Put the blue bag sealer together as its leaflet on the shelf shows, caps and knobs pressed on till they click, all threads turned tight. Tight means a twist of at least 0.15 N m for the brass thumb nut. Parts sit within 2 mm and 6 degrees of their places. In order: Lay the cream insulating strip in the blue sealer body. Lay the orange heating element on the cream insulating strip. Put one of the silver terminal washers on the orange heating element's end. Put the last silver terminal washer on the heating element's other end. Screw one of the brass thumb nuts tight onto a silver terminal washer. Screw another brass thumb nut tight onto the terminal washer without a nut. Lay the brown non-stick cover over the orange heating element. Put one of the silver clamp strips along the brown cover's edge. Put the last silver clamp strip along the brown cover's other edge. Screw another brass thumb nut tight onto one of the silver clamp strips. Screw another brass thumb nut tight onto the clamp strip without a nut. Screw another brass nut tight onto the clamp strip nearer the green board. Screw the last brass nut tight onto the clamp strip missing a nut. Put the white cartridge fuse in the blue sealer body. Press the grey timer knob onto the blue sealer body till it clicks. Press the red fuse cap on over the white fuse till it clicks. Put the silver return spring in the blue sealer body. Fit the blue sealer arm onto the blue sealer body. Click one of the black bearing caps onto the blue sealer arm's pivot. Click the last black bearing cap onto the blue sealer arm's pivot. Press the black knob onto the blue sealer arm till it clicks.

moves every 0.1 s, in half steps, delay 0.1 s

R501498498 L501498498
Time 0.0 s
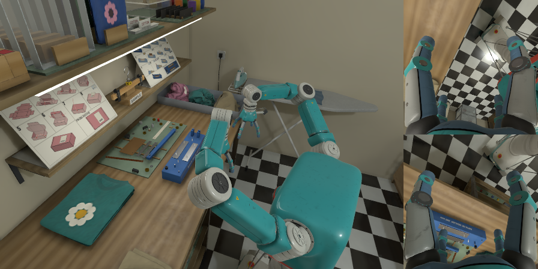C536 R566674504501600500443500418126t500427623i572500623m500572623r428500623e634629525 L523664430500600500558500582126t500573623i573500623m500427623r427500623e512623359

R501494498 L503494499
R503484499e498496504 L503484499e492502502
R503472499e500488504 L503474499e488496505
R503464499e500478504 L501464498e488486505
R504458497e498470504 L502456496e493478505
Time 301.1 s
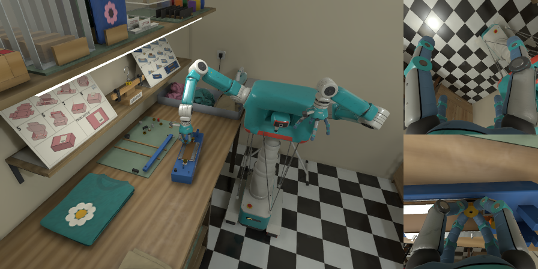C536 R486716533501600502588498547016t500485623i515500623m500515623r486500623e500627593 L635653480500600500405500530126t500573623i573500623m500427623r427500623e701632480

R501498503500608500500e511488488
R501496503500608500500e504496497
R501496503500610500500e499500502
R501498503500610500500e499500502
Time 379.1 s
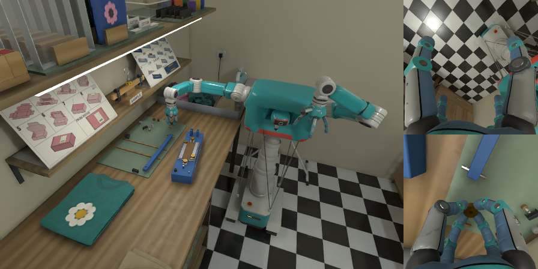C536 R460712575499600501421499562016t500485623i515500622m500514623r486500623e496671636 L635653485500600500405500532126t500573623i573500623m500427623r427500623e700633483

R563468423498498499500t500515492i484501492m501478487r519501489
R563470423498486499500t500516491i481501490m501476485r521501487
R560472428498472499500t500518489i479501488m501474482r524501485
R546482446498452499500m501474482
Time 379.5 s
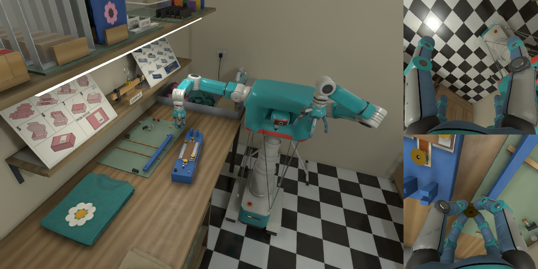C536 R475705556499600501419499558015t500485623i515500623m500514623r486500623e493660626 L635653485500600500405500532126t500573623i573500623m500427623r427500623e700633483

R532492463498434499500m501474483r523501486e499468470
R526496469498422499500m501474483e488526473
R527498467498414499500t500513493i486501493m501480488r516501491
R528500465500412500500i486501493m501480488r516501491
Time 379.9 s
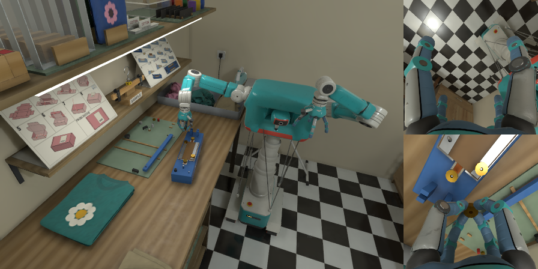C536 R484703547499600500401499516015t500486623i515500622m500514623r486500623e492654619 L635653485500600500405500532126t500573623i573500623m500427623r427500623e700633483

R530498466500412500500i486501493m501480488r516501491
R528496470500418500500i486501493m501480488
R523498474500428500500i486501493m501480488
R518498480500446500500i486501493m502480488
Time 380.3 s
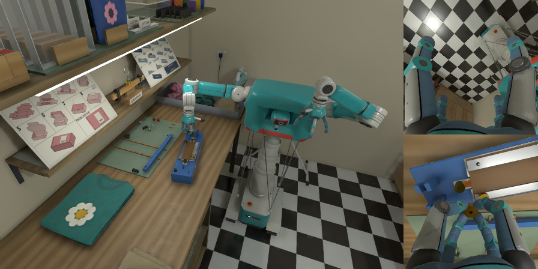C536 R490703539500600500412500453015t500485623i515500623m500514623r486500623e489663611 L635653484500600500405500532126t500573623i573500623m500427623r427500623e700633483

R511496488500464500500i486501493m502480488r516501491
R506496494498480499500i486501493m502480488r516501491
R503498499498492499500i486501493m502480488r516501491
Ri486501493m502480488r516501491
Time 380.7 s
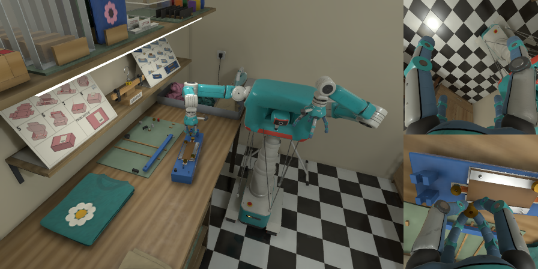C536 R492703536500600499430500428015t500485623i515500623m500514623r486500623e488666607 L635653484500600500405500532126t500573623i573500623m500427623r427500623e700633483

Ri486501493m502480488r516501491
Ri486501493m502480488r516501491
Ri486501493m502480488r516501491 B505500500
Ri486501493m502480488r516501491 B517500501
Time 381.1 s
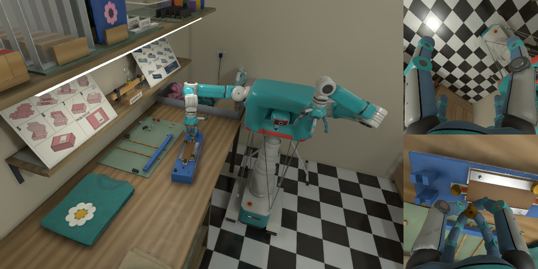C536 R492703536500600499431500428015t500485623i515500623m500514623r486500623e488666607 L635653484500600500405500532126t500573623i573500623m500427623r427500623e700633483

Ri486501494m502480488r516501492 B532500502
R498500492503500499500i487501494m502480488r516501492 B544500502
R498500495i486501493m502480488r516501492 B550500503
Ri486501493m502480488r516501492 B550500504
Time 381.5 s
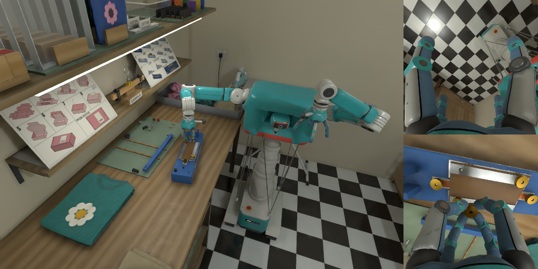C536 R489703526500600499431499428015t500485623i515500623m500514623r486500623e484666594 L632653475500600500405500532126t500573623i573500623m500427623r427500623e696633471

Ri486501493m502480488r516501492 B545501503
Ri486501493m502479488r516501491 B534501502
Ri486501493m502479488r516501491 B519501498
Ri486501493m502479488r516501491
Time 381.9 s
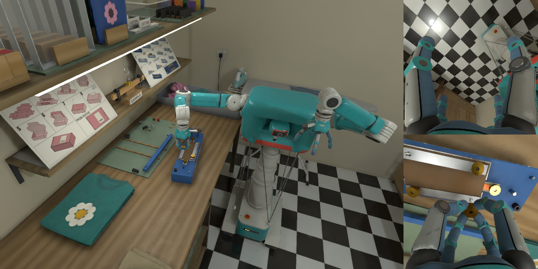C536 R483703502501600500432501427015t500485623i515500623m500514623r486500623e478666574 L627654453500600501405500530126t500573623i573500623m500427623r427500623e692633454

Ri486501493m502479488r516501492
Ri486501493m502479488r516501492
Ri486501493m502479488r516501492
Ri486501493m502479488r516501492
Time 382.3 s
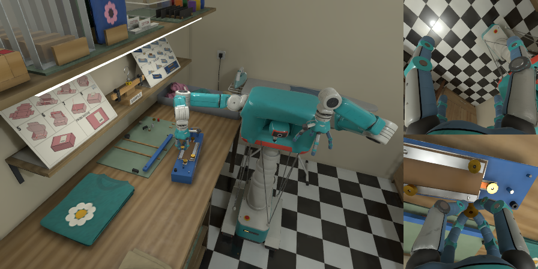C536 R482703502500600500432500427015t500485623i515500623m500514623r486500623e478666573 L626653453500600500405500531126t500573623i573500623m500427623r427500623e691632452

Ri486501493m503479488r516501492
Ri486501493m503479487r516501491
Ri486501493m503479487r516501491
Ri486501493m503479488r516501492
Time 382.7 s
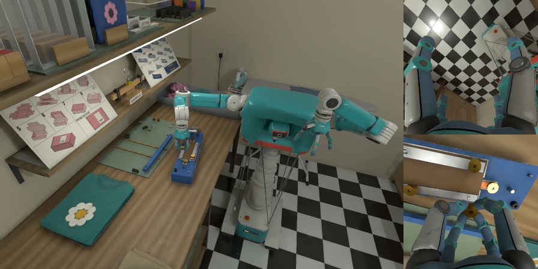C536 R482703503500600500431500427015t500485623i515500623m500514623r486500623e478666573 L626653453500600500405500531126t500573623i573500623m500427623r427500623e691633452

Ri486501493m503479488r516501492
R497504505i486501493m503479488r516501492
R492518507i486501493m503479488r516501492
R491528509i486501493m503479488r516501492
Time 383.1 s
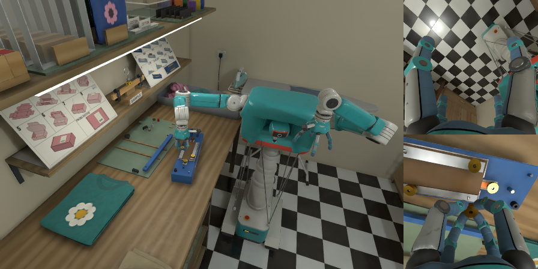C536 R482704503500600500431500427015t500485623i515500623m500514623r486500623e478666574 L626653453500600500405500531126t500573623i573500623m500427623r427500623e691633452

R492532507i486501493m503479488r516501492
R495528504i486501493m503479488r516501492
R498522504i486501493m503479488r516501492
R501512503i486501493m503479488r516501492
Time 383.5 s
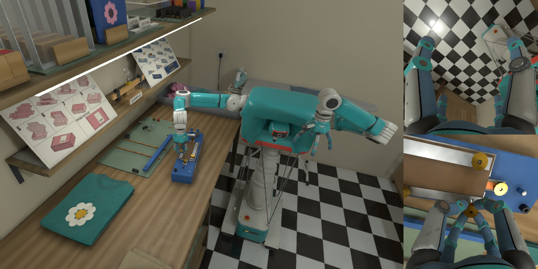C536 R480711504501600500431500427015t500485623i515500623m500514623r486500623e478668576 L626653453500600500405500531126t500573623i573500623m500427623r427500623e691633452

Ri486501493m503479488r516501492
R500496500499500502500i486501493m503479488r516501492
R500496500i486501493m503479487r516501491
Ri486501493m503479487r516501492
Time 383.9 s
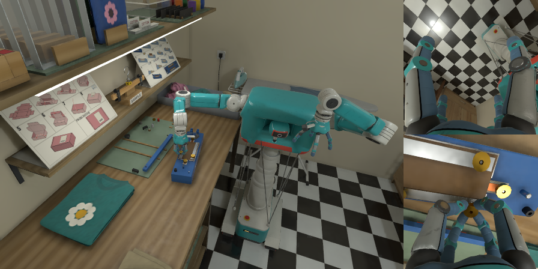C536 R480713504500600500431500427015t500485623i515500623m500514623r486500623e478668576 L626653453500600500405500531126t500573623i573500623m500427623r427500623e691633452

R501500503i486501493m503479487r516501492
R500502500i486501493m503479487r515501492
R500504500498500499500i486501493m503479487r515501492
R500506500i486501493m503479487r515501492
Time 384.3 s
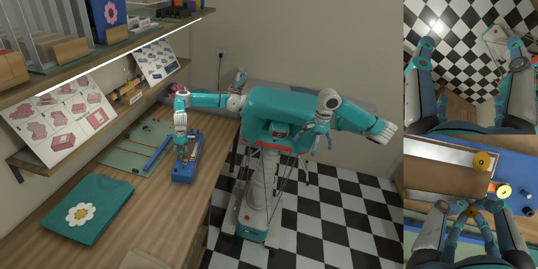C536 R480713504500600500431500427015t500485623i515500623m500514623r486500623e478669576 L626653453500600500405500531126t500573623i573500623m500427623r427500623e691633452

R501506503i486501493m503479487r515501492
R501506503i486501493m503479487r515501492
R500494500t501514492i486501493m503479487r515501492
Rt501514492i486501493m503479487r515501492
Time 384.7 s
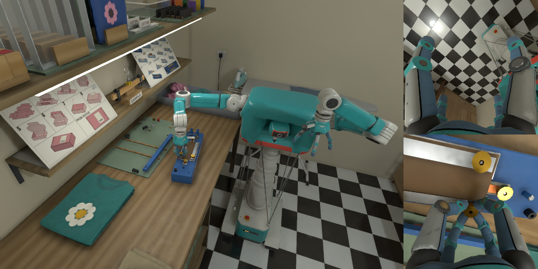C536 R480715504500600499431499427015t500485623i515500623m500514623r486500623e478669577 L626653453500600500405500531126t500573623i573500623m500427623r427500623e691633452

Rt501514492i486501493m503479487r515501492
Rt501514492i486501493m503479487r515501492
Rt501514492i486501493m503479487r515501492
Rt501514492i486501493m503479487r515501492
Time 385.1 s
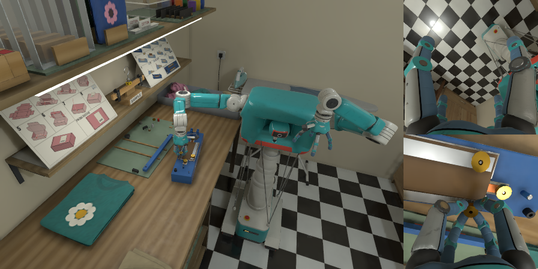C536 R480714504500600499431500427015t500485623i515500623m500514623r486500623e478669576 L626653453500600500405500531126t500573623i573500623m500427623r427500623e691633452

R499494502t501514492i486501493m503479487r515501492
R499492502501500503500t501514492i486501493m503479487r515501492
Rt501514492i486501493m503479487r515501492
R502500501t501514492i486501493m503479487r515501492
R502504501t501514492i486501493m503479487r515501492
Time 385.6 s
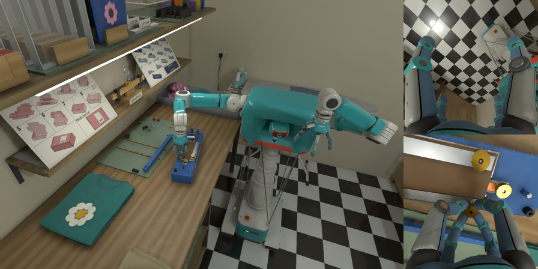C536 R480713504499600499431499427015t500485623i515500623m500514623r486500623e478669576 L626653453500600500405500531126t500573623i573500623m500427623r427500623e691633452

R501508503t501514492i486501493m503479487r515501492
R501508503t501514492i485501492m503478486r516501491
R500492500t501514492i486501493m503479487r515501492
R500488500t501514492i486501493m503479487r515501492
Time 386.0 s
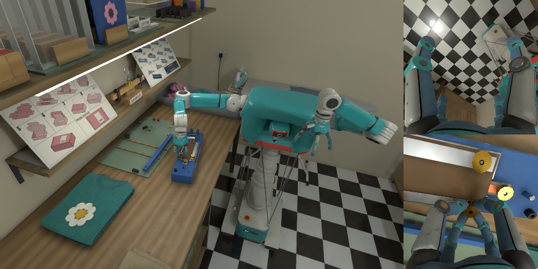C536 R480715504499600499431499427015t500485623i515500623m500514623r486500623e478669576 L626653453500600500405500531126t500573623i573500623m500427623r427500623e691633452

Rt501514492i486501493m503479487r515501492
Rt501514492i486501493m503479487r515501492
Rt501514492i486501493m503479487r515501492
Rt501514492i486501493m503479487r515501492
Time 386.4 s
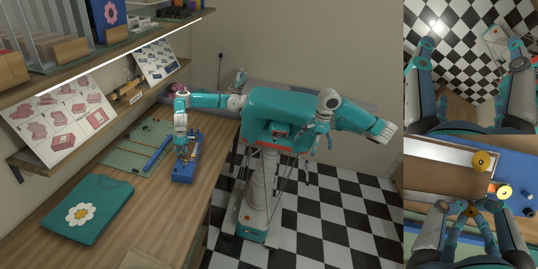C536 R480714504499600499431499427015t500485623i515500623m500514623r486500623e478669576 L626653453500600500405500531126t500573623i573500623m500427623r427500623e691633452

R501496503t501514492i486501493m504479487r515501492
R501492503t501514492i486501493m504479487r514501492
R502488501t501514492i486501493m504479487r514501492
R500488500t501514492i486501493m504479487r515501492
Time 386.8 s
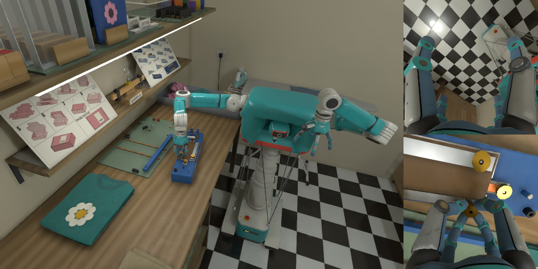C536 R480713504499600499431499427015t500485623i515500623m500514623r486500623e478668576 L626653453500600500405500531126t500573623i573500623m500427623r427500623e691633452

R499492502t501514492i486501493m504479487r514501493
Rt501514492i486501493m504479487r514501493
R502496501t501514492i486501493m504479487r514501493
Rt501514492i486501493m504479487r514501493
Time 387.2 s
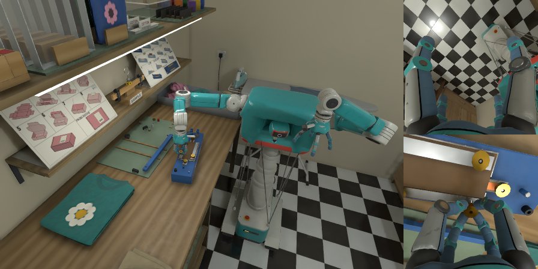C536 R480712504499600499431499427015t500485623i515500623m500514623r486500623e478668576 L626653453500600500405500531126t500573623i573500623m500427623r427500623e691633452

Rt501514492i486501493m504479487r514501493
R501500503t501514492i486501493m504479487r514501493
R501502503501500498500t501514492i486501493m504479487r514501493
R502504501t501514492i486501493m504479487r514501493
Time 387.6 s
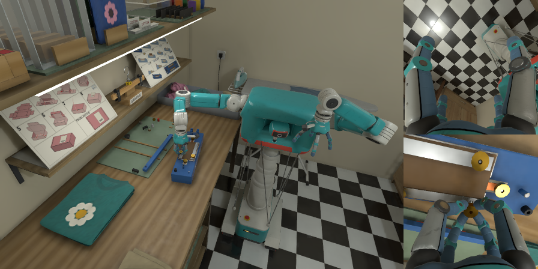C536 R480712504499600499431499427015t500485623i515500623m500514623r486500623e478668576 L626653453500600500405500531126t500573623i573500623m500427623r427500623e691633452

R500506500t501514492i486501493m504479487r514501493
R500508500t501514492i486501493m504479487r514501493
R501508503t501514492i486501493m504479487r514501493
R501508503t501514492i486501493m504479487r514501493
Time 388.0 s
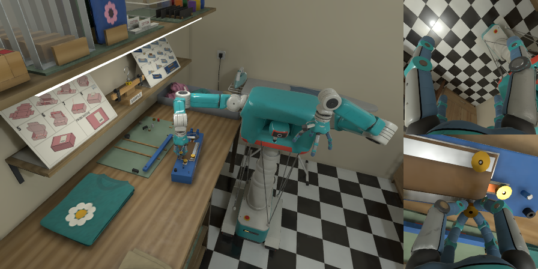C536 R480714504500600500431500427015t500485623i515500623m500514623r486500623e478669576 L626653453500600500405500531126t500573623i573500623m500427623r427500623e691633452

R502508501t501514492i486501493m504479487r514501493
R502506501t501514492i486501493m504479487r514501493
R501496503t501516491i484501491m504477485r517501491
Rt501516491i483501491m504476484r518501491
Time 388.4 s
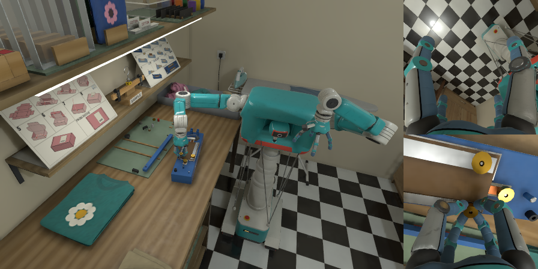C536 R480716504500600500431500427015t500485623i515500623m500514623r486500623e478670576 L626653453500600500405500531126t500573623i573500623m500427623r427500623e691633452

R500498500t501516491i483501491m504475484r518501491
Rt501516491i483501491m504476484r518501491
Rt501516490i483501491m504476484r518501490
Rt501516490i483501491m504476484r518501490
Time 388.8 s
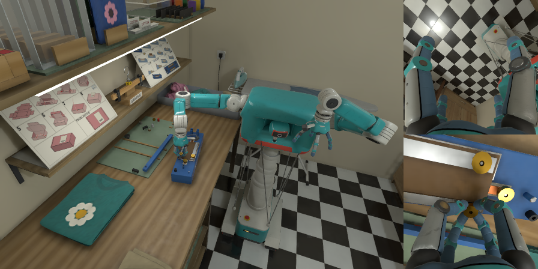C536 R480716504500600500431500427015t500485623i515500623m500514623r486500623e478670576 L626653453500600500405500531126t500573623i573500623m500427623r427500623e691633452

R502498501500502500500t501514492i486501493m504479487r514501493
R501498503498524499500t501514492i486501493m504479487r514501493
R499498502498552499500t501514492i486501493m504479487r514501493
R500498500500580500500t501514492i486501493m504479487r514501493
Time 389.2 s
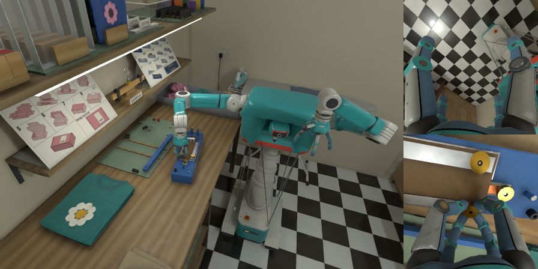C536 R480716504500600499426500433015t500485623i515500623m500514623r486500623e478669576 L626653453500600500405500531126t500573623i573500623m500427623r427500623e691633452

R502498501500602500500t501514492i486501493m504479487r514501493
R502498501500610500500t501514492i486501493m504479487r514501493
R500498500500612500500t501514492i486501493m504479487r514501493
R500498500500614500500t501514492i486501493m504479487r514501493
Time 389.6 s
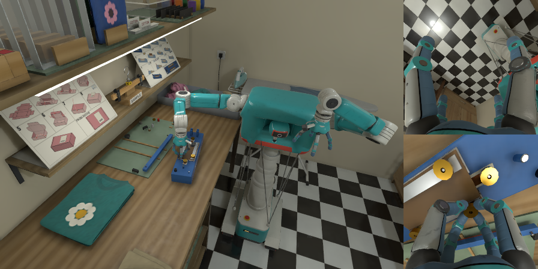C536 R480716504500600500400500497015t500485623i515500623m500514623r486500623e478669576 L626653453500600500405500531126t500573623i573500623m500427623r427500623e691633452

R500498500500614500500t501515492i485501492m504478486r515501492
R500498500500614500500t501514492i486501493m504479487r514501493
R500498500499614502500t501515492i485501493m504478486r515501492e500508500
R500498500499614502500t501516491i483501491m504476484r518501490
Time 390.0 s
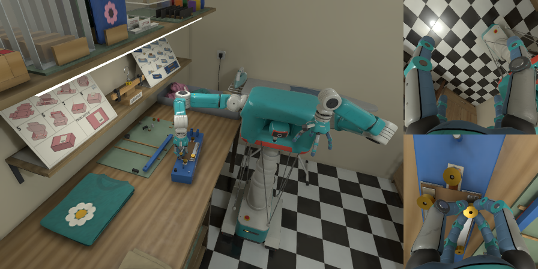C536 R480716504499600501425499566015t500485623i515500623m500514623r486500623e478669576 L626653453500600500405500531126t500573623i573500623m500427623r427500623e691633452

R500498500500612500500t501518489i481501489m504474482r520501488
R499498502500612500500t501519489i480501489m504473482r521501488
R499498502500614500500t501518489i480501489m504473482r521501488
R499498502500614500500t501518489i480501489m504473482r521501488
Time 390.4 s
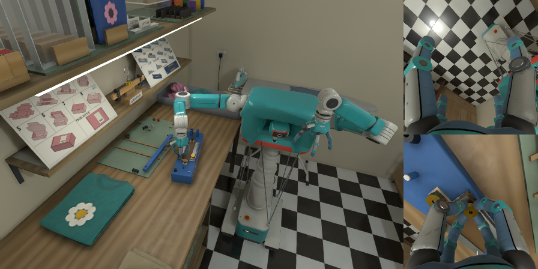C536 R480716504499600501511499599015t500485623i515500623m500514623r486500623e478670575 L626653453500600500405500531126t500573623i573500623m500427623r427500623e691633452

R499498502500614500500t501518489i480501489m504473482r521501488
R499498502502614501500t501518489i480501489m504473482r521501488
R499498502502614501500t501518489i480501489m504473482r521501488
R499498502499612502500t501518489i480501489m504473482r521501488e500504500
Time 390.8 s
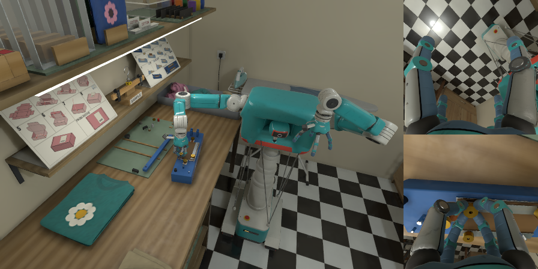C536 R480716504500600502583499556015t500486622i515500623m500514623r486500623e478670575 L626653453500600500405500531126t500573623i573500623m500427623r427500623e691633452

R499498502499612502500t501518489i480501489m504473481r521501488
R499498502500614500500t501518489i480501489m504473481r521501488
R499498502500614500500t501518489i480501489m504473481r521501488
R499498502500612500500t501518489i480501489m504473482r521501488
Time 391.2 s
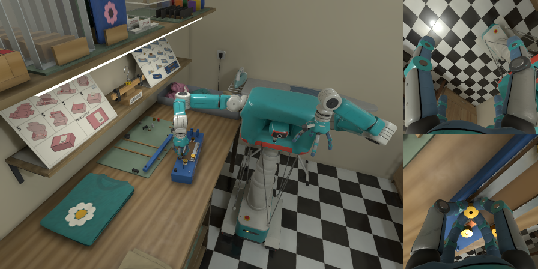C536 R480716504501600501597500474015t500486622i515500623m500514623r486500623e478670575 L626653453500600500405500531126t500573623i573500623m500427623r427500623e691633452

R501498503500610500500t501515492i483501491m502477486r517501491
R501498503500596500500t500506497i493500497m502491496r507500497e501508503
R501498503500570500500t500499500i501500500m500501500r499500500
R501496503500518500500t500498500i502500500m500502500r498500500
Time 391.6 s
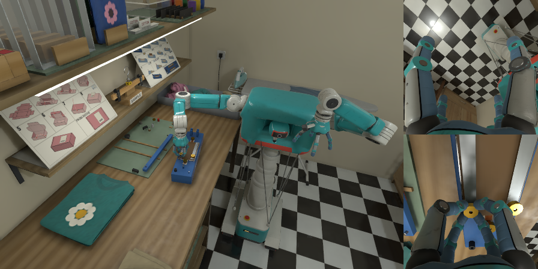C536 R480716504501600500549500413016t500485623i515500623m500515623r486500623e478671576 L626653453500600500405500531126t500573623i573500623m500427623r427500623e691633452

R501496503500466500500t500497500i503500500m500503500r497500500
R500496500500424500500t500496500i504500500m500503500r497500500
R500496500500400500500t500494500i506500500m500507499r492500499
R502496501500392500500r494500500
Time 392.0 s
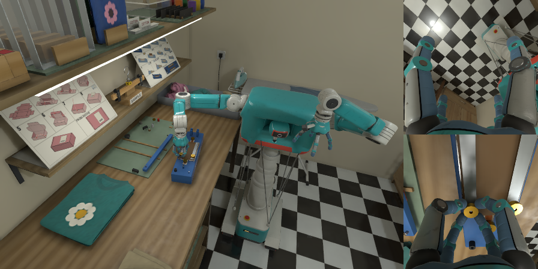C536 R480716504501600501563500423023t500482623i518500623m500518623r482500623e478671576 L626653453500600500405500531126t500573623i573500623m500427623r427500623e691633452

R501496503500392500500m500504500
R501498503500390500500t500498500
R502498501500390500500i501500500r499500500
R500498500500390500500
